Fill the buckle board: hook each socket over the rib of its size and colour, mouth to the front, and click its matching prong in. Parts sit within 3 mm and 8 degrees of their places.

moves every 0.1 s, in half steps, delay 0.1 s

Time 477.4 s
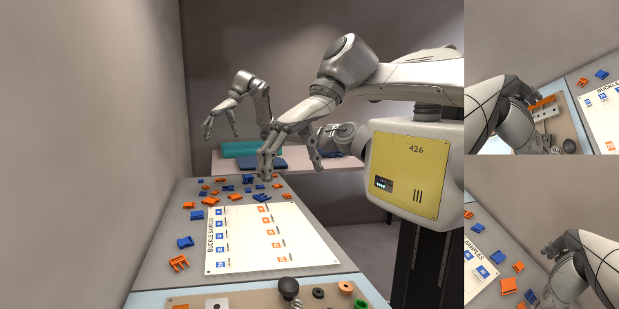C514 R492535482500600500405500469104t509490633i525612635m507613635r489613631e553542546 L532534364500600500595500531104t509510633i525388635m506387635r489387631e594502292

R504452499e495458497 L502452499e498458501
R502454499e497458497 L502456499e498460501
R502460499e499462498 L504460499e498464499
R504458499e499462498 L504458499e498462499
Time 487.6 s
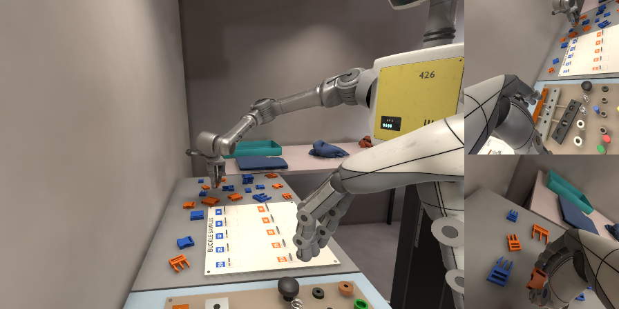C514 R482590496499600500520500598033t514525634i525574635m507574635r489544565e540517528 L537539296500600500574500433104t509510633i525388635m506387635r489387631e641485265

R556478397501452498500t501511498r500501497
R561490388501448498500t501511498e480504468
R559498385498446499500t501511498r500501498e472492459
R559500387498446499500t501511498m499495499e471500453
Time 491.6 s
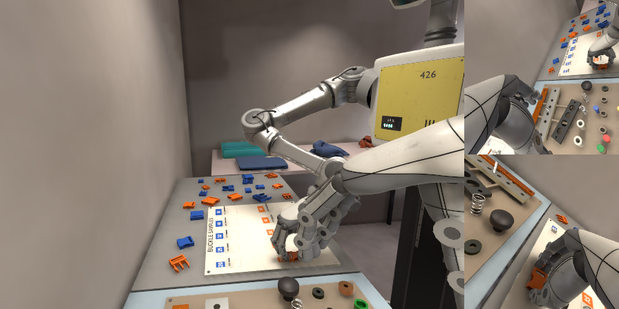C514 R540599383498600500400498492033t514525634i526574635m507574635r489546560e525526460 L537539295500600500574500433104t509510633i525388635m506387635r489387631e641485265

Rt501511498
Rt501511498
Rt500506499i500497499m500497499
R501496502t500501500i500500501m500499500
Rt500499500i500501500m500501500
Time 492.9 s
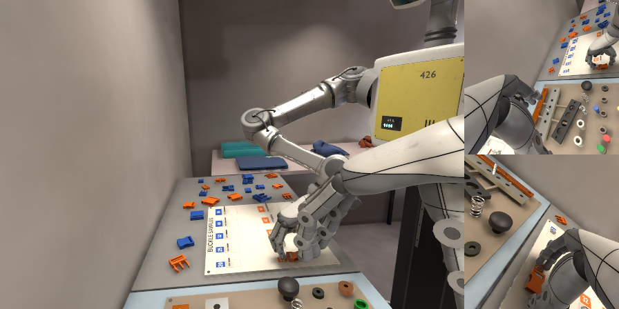C514 R540597383498600500400498492050t513517634i526584636m507584636r489545565e525525460 L537539295500600500574500433104t509510633i525388635m506387635r489387631e641485265

R498464506e491474502
R490458522500498500500r500499503e487464519
R477458548500496500500e484462554
R461466577500494500500e483454589
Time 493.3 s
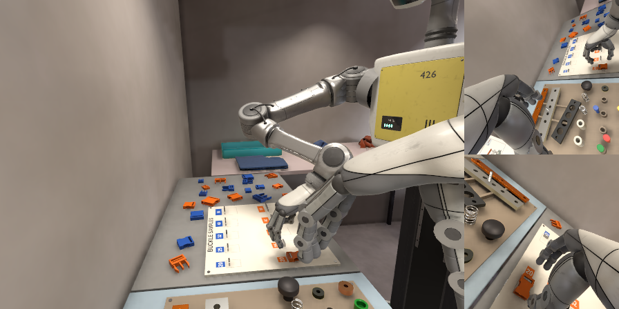C514 R538589386498600500400498491051t513517634i526584636m507584636r489543571e523520462 L537539295500600500574500433104t509510633i525388635m506387635r489387631e641485265

R446476602500490500500e490452622
R441488615500488500500e502452641
R439496620501490498500e515450647
R437498620501490498500e528448644
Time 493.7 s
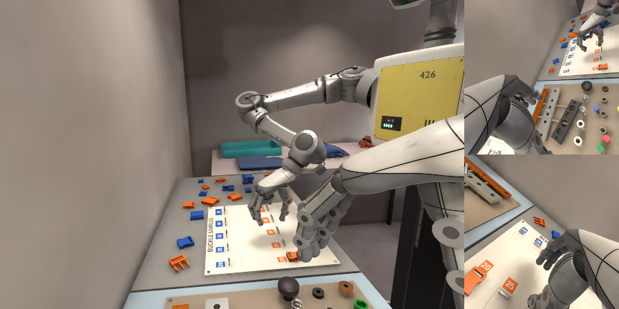C514 R527585408498600500401498483051t513517634i526584636m507584636r489543571e521510487 L537539296500600500574500433104t509510633i525388635m506387635r489387631e641485265

R438498618500488500500e542450639
R438498618500488500500e552452630
R435500619500490500500e561450622
R437500620500490500500e563452606
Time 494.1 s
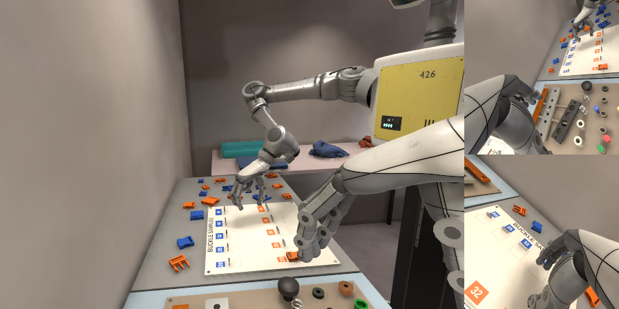C514 R513585433499600500403499475051t513517634i526584636m507584636r489543571e530499517 L537539295500600500575500433104t509510633i525388635m506387635r489387631e641485265

R437498620500490500500e566452594
R436498617500488500500e563456575
R436498617500488500500e560460563
R438498618498490499500e555464552
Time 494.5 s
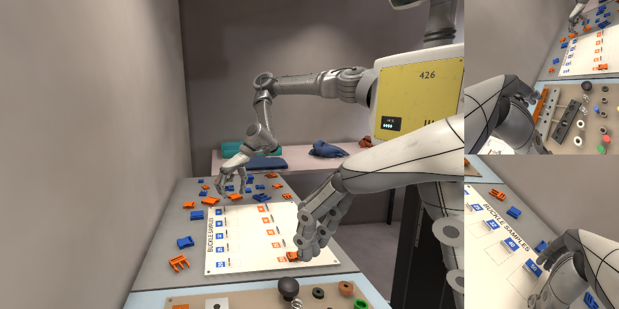C514 R499585459499600500406499467051t513517634i526584636m507584636r489543571e545489538 L537538296500600500575500433104t509510633i525388635m506387635r489387631e641485265

R438498618498490499500
R438500618500488500500
R438502618500488500500
R438508616500490500500
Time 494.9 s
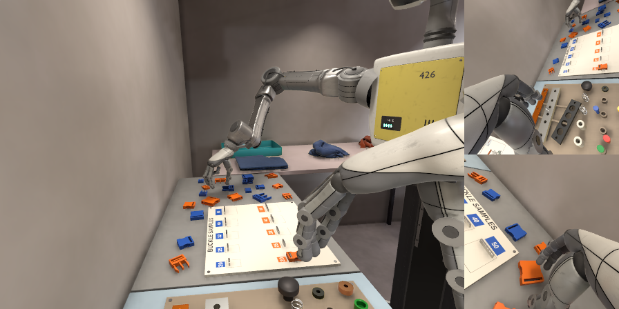C514 R486586484500600500409500459051t513517634i526584636m507584636r489543571e555483547 L537539296500600500575500433104t509510633i525388635m506387635r489387631e641485265

R438518616500490500500
R443526607500490500500
R448532594500492500500
R463530571502494501500
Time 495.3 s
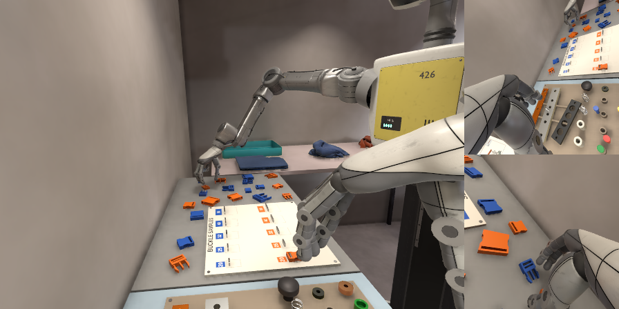C514 R473590508500600499412500452051t513517634i526584636m507584636r489543571e556483548 L537539296500600500575500433104t509510633i525388635m506387635r489387631e641485265

R478522542501496502500
R493512519
hold
hold
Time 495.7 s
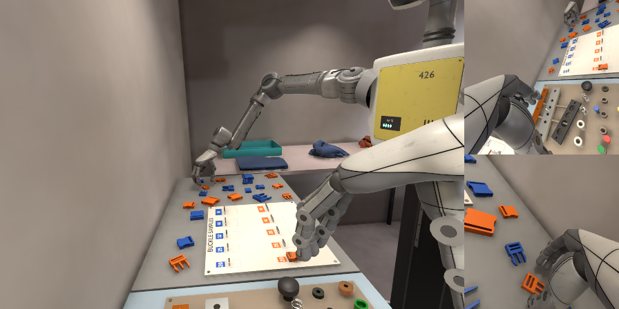C514 R468595517500600500414500449051t513517634i526584636m507584636r489543571e554488546 L537539296500600500574500433104t509510633i525388635m506387635r489387631e641485265

hold
hold
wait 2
R503498497
hold
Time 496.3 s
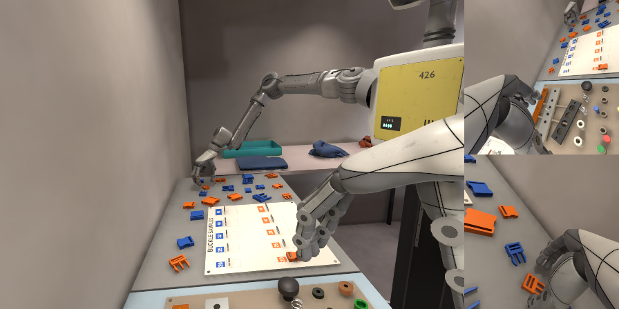C514 R468595517500600500414500450051t513517634i526584636m507584636r489543571e554488547 L537539296500600500574500433104t509510633i525388635m506387635r489387631e641485265

hold
hold
R502508499t501504500i500496500m500496500
R504520499t501506500i500494500m500495500
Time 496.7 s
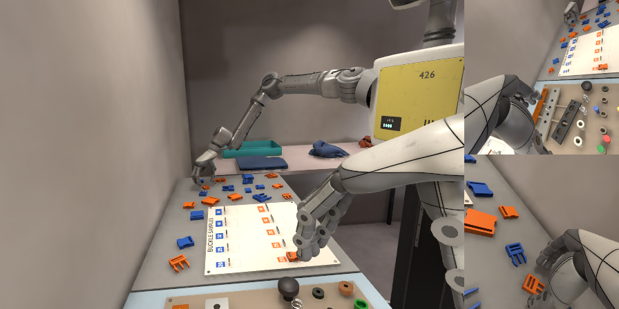C514 R468595516500600500414500450051t513517634i526584636m507584636r489543571e554488546 L537539296500600500574500433104t509510633i525388635m506387635r489387631e641485265

R504522499501500498500i500494500m500495500
R502518501t501505500i500494500m500495500
R500514500t501505500i500494500m500495500
R502510501i500494500m500495500
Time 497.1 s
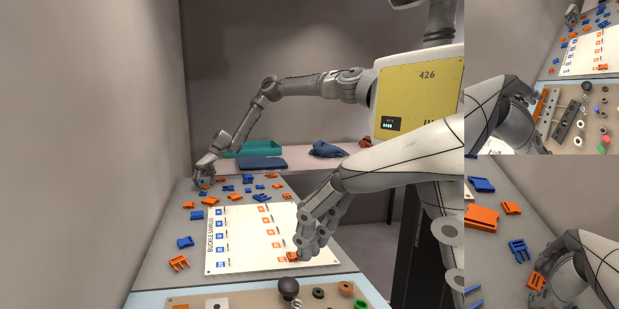C514 R468599516501600500414501450038t514523634i526577636m507578636r489543571e553491546 L537539296500600500575500433104t509510633i525388635m506387635r489387631e641485265

R502502499t501505500i500494500m500495500
R504500499t501505500i500494500m500495500
Rt501505500i500494500m500494500
Rt500500499i500499500m500494500
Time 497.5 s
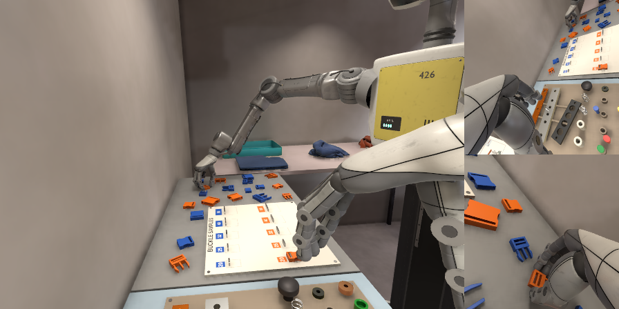C514 R468601516501600500414501450026t515528635i526570636m507571636r489543571e553493546 L537539296500600500574500433104t509510633i525388635m506387635r489387631e641485265

Rt501510497i499494498m500496498r500500499
R502498501t502521494i498490496m499493496r500500497
R502488501t503529491i498487496m499490495
R502474499t503527492r500500497
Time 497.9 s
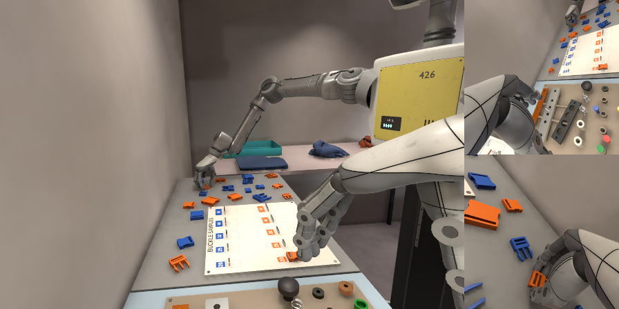C514 R468601516501600500414501450023t515529634i526568636m507569635r489543570e553493546 L537539296500600500575500433104t509510633i525388635m506387635r489387631e641485265

R505460497500498500500t503526492i498487496r500500497
R509448490500496500500t502526491m500489495r500500497
R523444469500492500500t502526491r500500497
R537448446500488500500t502526491r500501497
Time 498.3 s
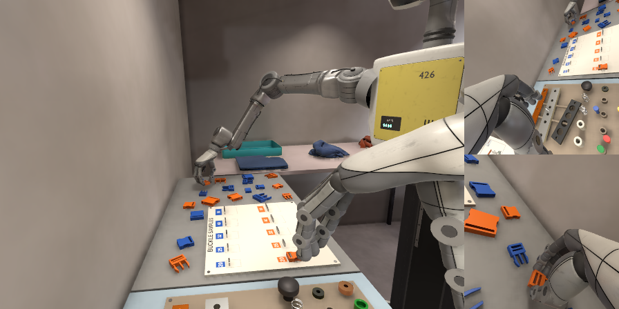C514 R469594515500600500414500448022t515530634i526568636m507569635r489543566e554486546 L537539296500600500574500433104t509510633i525388635m506387635r489387631e641485265

R554462423500482500500t502525491i497486495r500501497
R567476404500476500500t502525491
R573488395498474499500t502525492i498486495r500501498
R574496393499474498500t502525492
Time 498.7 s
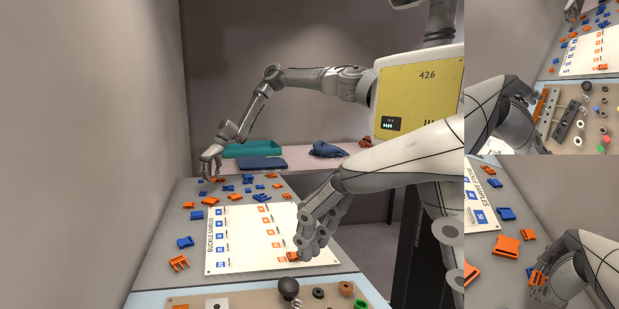C514 R479585500500600501422500438022t515530634i525568636m507569635r489544562e557478547 L537539296500600500575500433104t509510633i525388635m506387635r489387631e641485265

R572500393499474498500t502526492r500502499
R572500393500474500500t502526492
R574500393500474500500t502526492
R574498393498474499500t502526492e465504470
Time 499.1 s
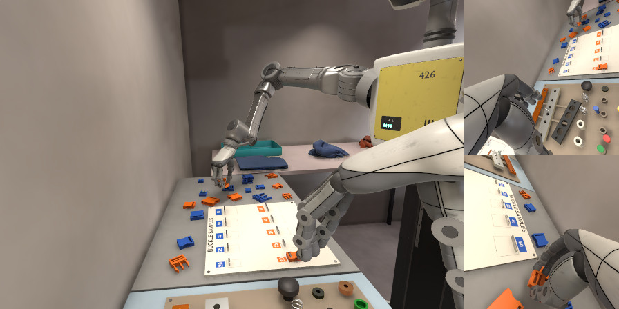C514 R494585477500600501435500424022t515530634i526568636m507569635r489546561e554478545 L537539296500600500574500433104t509510633i525388635m506387635r489387631e641485265

R574498393498474499500t502526492
R573498395499474498500t502526491
R573500395499474498500t502526491
R572498393500474500500t502526491
